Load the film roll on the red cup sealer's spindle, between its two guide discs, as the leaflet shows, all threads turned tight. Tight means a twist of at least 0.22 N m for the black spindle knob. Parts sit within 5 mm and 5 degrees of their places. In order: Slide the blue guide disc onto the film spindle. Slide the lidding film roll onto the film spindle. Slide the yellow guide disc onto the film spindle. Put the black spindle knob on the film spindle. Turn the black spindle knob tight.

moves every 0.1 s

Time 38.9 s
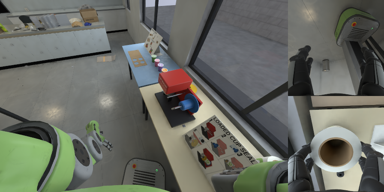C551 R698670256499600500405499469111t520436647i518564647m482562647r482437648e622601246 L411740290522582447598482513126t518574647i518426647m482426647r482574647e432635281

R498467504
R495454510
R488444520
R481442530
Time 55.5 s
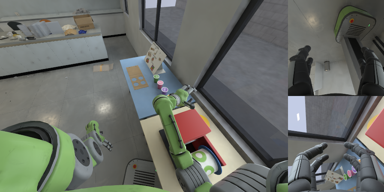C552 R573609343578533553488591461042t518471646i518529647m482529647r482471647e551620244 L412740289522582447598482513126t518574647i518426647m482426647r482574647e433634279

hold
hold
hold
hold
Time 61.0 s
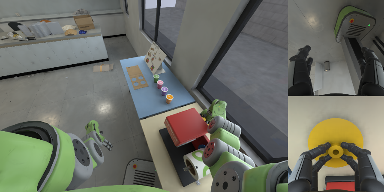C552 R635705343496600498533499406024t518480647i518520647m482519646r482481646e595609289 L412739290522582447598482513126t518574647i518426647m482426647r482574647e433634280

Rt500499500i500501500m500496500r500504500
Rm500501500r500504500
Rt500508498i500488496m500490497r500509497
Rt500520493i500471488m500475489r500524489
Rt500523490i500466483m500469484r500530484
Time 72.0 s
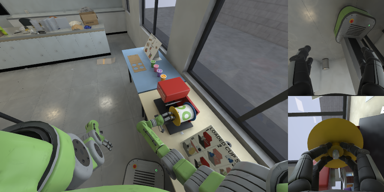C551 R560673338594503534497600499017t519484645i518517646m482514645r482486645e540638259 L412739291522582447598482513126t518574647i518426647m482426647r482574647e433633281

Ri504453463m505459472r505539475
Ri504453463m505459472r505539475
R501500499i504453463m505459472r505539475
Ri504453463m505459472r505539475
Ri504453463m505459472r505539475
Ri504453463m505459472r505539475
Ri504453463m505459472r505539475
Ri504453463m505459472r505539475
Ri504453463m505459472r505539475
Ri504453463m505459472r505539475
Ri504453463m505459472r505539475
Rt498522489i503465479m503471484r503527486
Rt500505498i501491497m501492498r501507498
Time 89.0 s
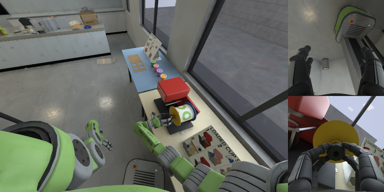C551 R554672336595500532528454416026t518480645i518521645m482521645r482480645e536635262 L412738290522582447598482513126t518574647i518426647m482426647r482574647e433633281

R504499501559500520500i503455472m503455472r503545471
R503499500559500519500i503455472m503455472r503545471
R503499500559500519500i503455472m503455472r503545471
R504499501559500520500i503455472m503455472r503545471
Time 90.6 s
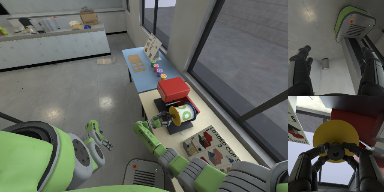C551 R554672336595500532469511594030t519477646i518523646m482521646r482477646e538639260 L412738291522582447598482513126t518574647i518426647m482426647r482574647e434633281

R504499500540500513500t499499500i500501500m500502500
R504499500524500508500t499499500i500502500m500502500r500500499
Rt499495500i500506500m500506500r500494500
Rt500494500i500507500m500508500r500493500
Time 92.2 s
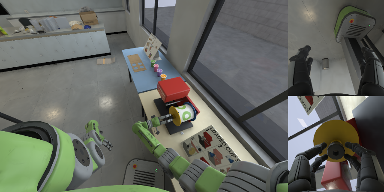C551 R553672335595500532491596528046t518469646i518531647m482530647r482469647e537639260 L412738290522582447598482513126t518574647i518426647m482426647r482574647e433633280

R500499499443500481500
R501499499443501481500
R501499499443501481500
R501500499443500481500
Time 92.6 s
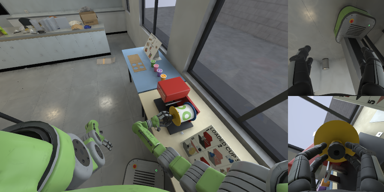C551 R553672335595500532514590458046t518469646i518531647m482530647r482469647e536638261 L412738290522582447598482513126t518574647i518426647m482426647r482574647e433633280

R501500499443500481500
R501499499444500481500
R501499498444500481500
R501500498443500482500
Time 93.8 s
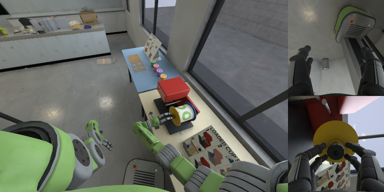C551 R553672335595500532499400502045t518469646i518531647m482530647r482470647e534631263 L412738290522582447598482513126t518574647i518426647m482426647r482574647e433633280

R501499499443500481500
R501499499448500483500t500505500i500495500m500495500r500505500
R501499499456500486500t500505500i500495500m500495500r500505500
R501499499478500493500t500505499i500492498m500492498r500508498
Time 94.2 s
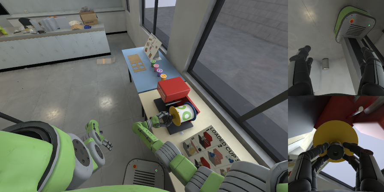C551 R553672335595500532478427565032t518476647i518524647m482524647r482474647e532627265 L412738290522582447598482513126t518574647i518426647m482426647r482574647e433633280

R501499499508500502500t500517494i500474490m500474490r500527490
R501499499533500511500t500527487i500462480m500462480r500541479
R500499499549500516500t500524490i500468485m500467484r500536483
R500499499556500518500t500519492i500473488m500472487r500531486
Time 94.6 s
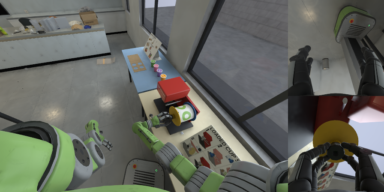C551 R553672335595500532493402521026t519479645i518521645m482521645r482477646e533629264 L412738290522582447598482513126t518574647i518426647m482426647r482574647e433633280

R500499499558500519500t499516494i500476490m500475489r500528489
R500499499558499519500t499515495i500478492m500477491r500525490
R500500499558499519500t499514495i500480492m500478492r500524491
R500500499558500519500t500513495m500479492r500523491
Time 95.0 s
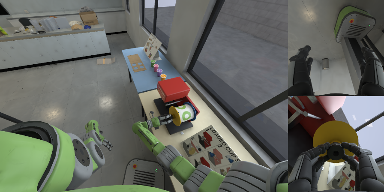C551 R553672335595500532519421442027t519478646i518521646m482522646r482477646e535633263 L412738290522582447598482513126t518574647i518426647m482426647r482574647e433633281

R500500499558500520500i500481493m500480492r500521492
R500500499558500519500t500512496i500482494m500481493
R500500499558500519500t499511496r500520493
R500500500558500519500i500483494m500482493
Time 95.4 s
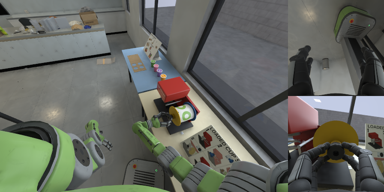C551 R553672335595500532532497405028t519478646i518522646m482522646r482477646e535636262 L412738290522582447598482513126t518574647i518426647m482426647r482574647e433633281

R500499500558499519500
R500499500558499519500
R500499500558500519500
R499499500558500519500
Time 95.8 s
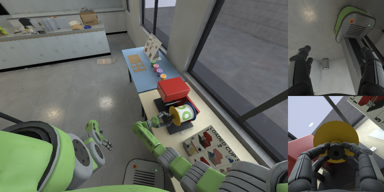C551 R553672335595500532521575437028t518478645i518522646m482522646r482477646e536637261 L412738290522582447598482513126t518574647i518426647m482426647r482574647e433633281

R499499500558500519500
R499499500558499519500
R499499500558499519500
R499499500558499519500
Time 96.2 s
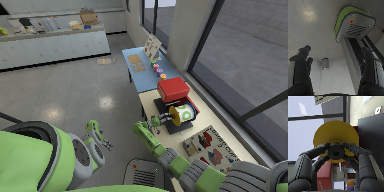C551 R553672335595500532495599515028t518478646i518522646m482522646r482477646e536639260 L412738290522582447598482513126t518574647i518426647m482426647r482574647e433633281

R499499500558500520500
R499499500558500520500
R499498500558500519500
R499498500559500519500
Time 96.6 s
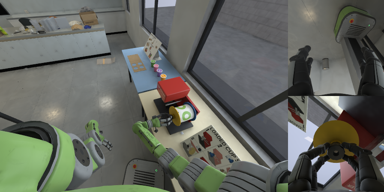C551 R553672335595500532473551581028t518478646i518522646m482522646r482477646e537639260 L412738290522582447598482513126t518574647i518426647m482426647r482574647e433632280

R499498500559500519500i500481493m500480493r500520492
R499498499554500518500t500506498i500490497m500490497r500511497
R500498499545500515500t500501500i500500501m500500501r500501500
R500498499531500510500t500499500i500501500m500501500r500499500
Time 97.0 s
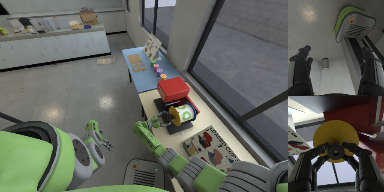C552 R553672335595500532469479593030t519477646i518523646m482523646r482476647e537639259 L412738290522582447598482513126t518574647i518426647m482426647r482574647e433633280

R500499499515500505500t500499500i500502500m500502500r500499500
Rt500499499i500502499m500502499r500499499
Rt500499500i500503500m500503500r500498500
Rt500495500i500505500m500505500r500495500
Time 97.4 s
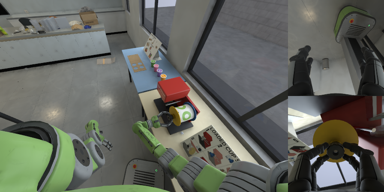C551 R553672335595500532469471591036t519474646i518526646m482526646r482474646e537639260 L412738290522582447598482513126t518574647i518426647m482426647r482574647e433633280

Rt500494500i500505500
Rt500496500m500504500
Ri500502500
R502500498
hold
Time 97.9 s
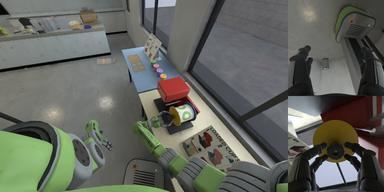C551 R553672335595500532469472591045t519469646i518530646m482530646r482470646e537640260 L412738290522582447598482513126t518574647i518426647m482426647r482574647e433633280

hold
hold
R501500499486500495500
R501500499470500490500
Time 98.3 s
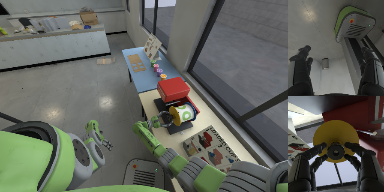C551 R553672335595500532468486594045t519469646i518530646m482530646r482470646e537639260 L412738290522582447598482513126t518574647i518426647m482426647r482574647e433633280

R501499499456500485500
R501499499448500483500
R501499499443500481500
R501500499442500481500
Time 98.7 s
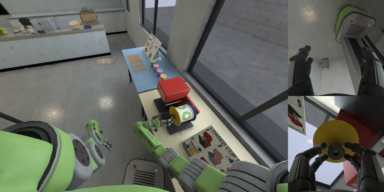C551 R553672335595500532475560575045t519469646i518530646m482530646r482470646e537639260 L412738290522582447598482513126t518574647i518426647m482426647r482574647e433633280

R501499499442500481500
R501500499442500481500
R501499499443500481500
R501499499443500480500
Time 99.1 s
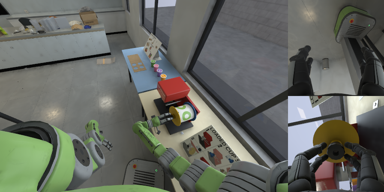C551 R553672335595500532498600504045t519469646i518530646m482530646r482470646e537639260 L412738290522582447598482513126t518574647i518426647m482426647r482574647e433633280

R501500498442500480500
R501500499442500481500
R501499499442500481500
R501499499442500481500
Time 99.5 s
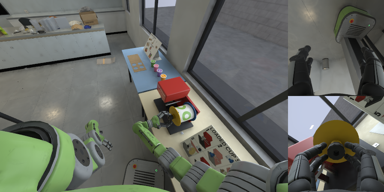C551 R554672335595500532524567429045t519469646i518530646m482530646r482470646e537638260 L412738290522582447598482513126t518574647i518426647m482426647r482574647e433633280

R501500498442500480500
R500499499443500481500
R500499499443500481500
R501499499443500481500
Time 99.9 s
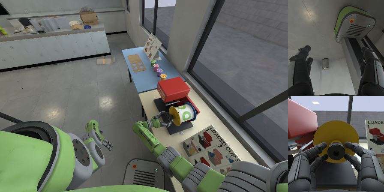C551 R553672335595500532532485406045t519469646i518530646m482530646r482470646e536636261 L412738290522582447598482513126t518574647i518426647m482426647r482574647e433633280

R501500499442500481500
R501500499442500481500
R501500499442500481500
R501499498442500481500
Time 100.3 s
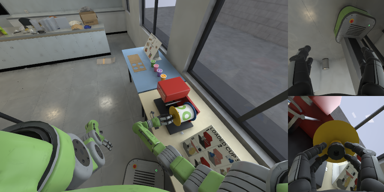C551 R554672335595500532516414451045t519469646i518530646m482530646r482470646e535634262 L412738290522582447598482513126t518574647i518426647m482426647r482574647e433633280

R501499499443500481500
R501499499443500481500t500502500i500498500m500498500r500502500
R501499499443500481500t500504500i500496500m500496500r500505500
R501499499444500482500
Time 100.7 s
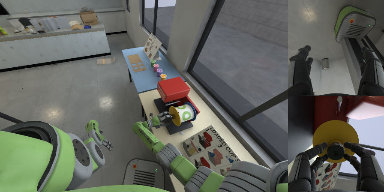C551 R554672335595500532489405531040t519472646i518527646m482528646r482473646e534630264 L412738290522582447598482513126t518574647i518426647m482426647r482574647e433633280

R500500499451500484500t500504500i500496500m500496500r500505500
R501500499463500488500t500504500i500496500m500496500r500504500
R501499499492500497500
R501499499521500507500t500499500i500500501m500499500r500501500
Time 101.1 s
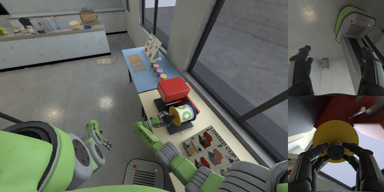C551 R554672335595500532479422560033t519475646i518524646m482525646r482476647e533628265 L412738290522582447598482513126t518574647i518426647m482426647r482574647e433633280

R501499499542500514500t500508497i500487496m500487496r500514495
R501500499553500518500t500518494i500474490m500474490r500527489
R501500499558500519500t500525489i500465482m500464482r500537481
R500500499558500519500i500466483r500536482
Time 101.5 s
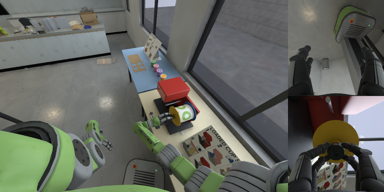C551 R554672335595500532503401489026t520479645i518521645m482522645r482479645e534632263 L412738290522582447598482513126t518574647i518426647m482426647r482574647e433633280

R500500499558500519500t499520492i500469486m500468486r500532485
R500499499558499519500t499517493i500472487m500471487r500529487
R500499499558499519500t499516494i500473488m500472488r500528488
R500500499558500520500t499515494i500475489m500474489r500527488
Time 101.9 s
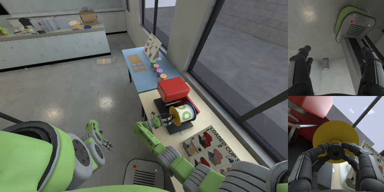C551 R554672335595500532527445421026t519479645i518521645m482523645r482479645e536635262 L412738290522582447598482513126t518574647i518426647m482426647r482574647e433633280

R500500499558500520500t499515495i500475490m500474490r500526490
R500500499558500519500i500476490m500475490r500525490
R500500499558500519500t499515495
R500500499558500519500t499514495i500477491m500476491r500524490
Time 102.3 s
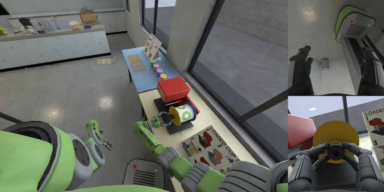C551 R554672335595500532531530410027t519479645i518521645m482522645r482478646e536637261 L412738290522582447598482513126t518574647i518426647m482426647r482574647e433633281

R500500499558500519500t499513495i500478492m500477492r500523491
R500500499558500519500i500479492m500478492r500522491
R500500499558500519500t499512496i500480492r500522492
R500500499558500520500m500479492r500521492
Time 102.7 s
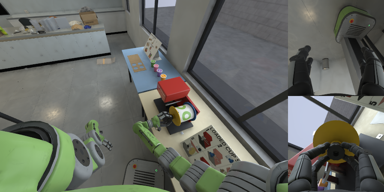C551 R554672335595499532513592464027t519478646i518521646m482522646r482478646e537638260 L412738290522582447598482513126t518574647i518426647m482426647r482574647e433633280

R500499499558500520500
R500499499558500519500i500481493
R500500499558500519500
R500500499558500519500t499511496m501480493r501520492
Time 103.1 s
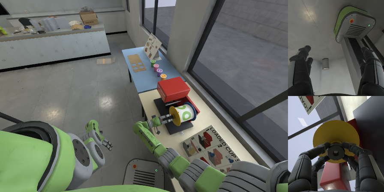C551 R554672335595500532485588545027t519478646i518521646m482523646r482478646e537639260 L412738290522582447598482513126t518574647i518426647m482426647r482574647e433633280

R500499499558500520500
R500499499558500520500
R500499499558500519500
R500499499557500518500t499509497i500486495m500485495r500515495
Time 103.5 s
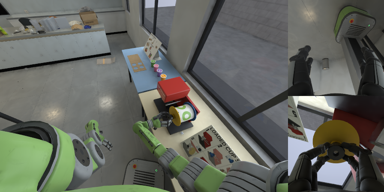C551 R554672335595500532469520593027t519478646i518521646m482523646r482478646e537639260 L412738290522582447598482513126t518574647i518426647m482426647r482574647e433633280

R500499499550499516500t500503499i500495499m500495499r500505499
R500499499539499513500t500499500i500501500m500501500r500499500
R500499498523500508500t500499500
Rt500499500i500502500m500502500r500499500
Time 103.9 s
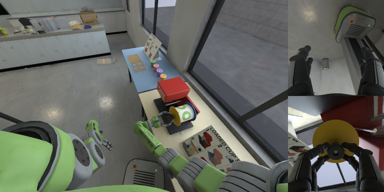C551 R554672335595500532470471591032t519476646i518523646m482525646r482476646e537640260 L412738290522582447598482513126t518574647i518426647m482426647r482574647e433633280

Rt500498500i500502500m500502500r500498500
R501500499t500496500i500506500m500505500r500494500
Rt499494500i500507500r500493500
Rt499496500i500505500r500496500
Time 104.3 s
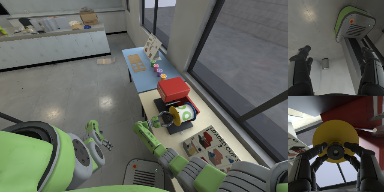C551 R554672335595500532469471591043t519470646i518529646m482529646r482470646e537640260 L412738290522582447598482513126t518574647i518426647m482426647r482574647e433633280

R501500499498500499500
R501500499486500495500
R501499499471500491500
R501499499456500486500
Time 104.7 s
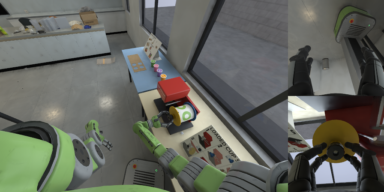C551 R554672335595500532468500595045t518469646i518530646m482530646r482470646e537639260 L412738290522582447598482513126t518574647i518426647m482426647r482574647e433633280

R501500498447500483500
R501500499443500481500
R501499499442500481500
R501499499443500481500
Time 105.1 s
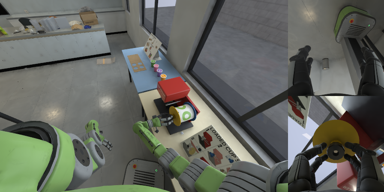C551 R554672335595500532479576561045t518469646i518530646m482530646r482470646e537639260 L412738290522582447598482513126t518574647i518426647m482426647r482574647e433633280

R501500499443500481500
R501499499442500480500
R501499499442500480500
R501500498442500481500
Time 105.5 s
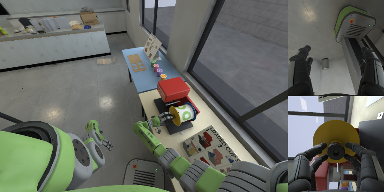C551 R554672335595500532506598483045t518469646i518530646m482530646r482470646e537639260 L412738290522582447598482513126t518574647i518426647m482426647r482574647e433633280

R500500499442500481500
R500499499442500481500
R501499499443500481500
R501499499442500480500
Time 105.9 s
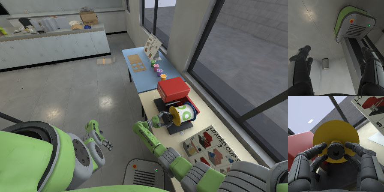C551 R554672335595500532528549418045t518469646i518530646m482530646r482470646e537637260 L412738290522582447598482513126t518574647i518426647m482426647r482574647e433633280

R501499499442500480500
R501500499442500481500
R501500498442500481500
R501500498442500481500
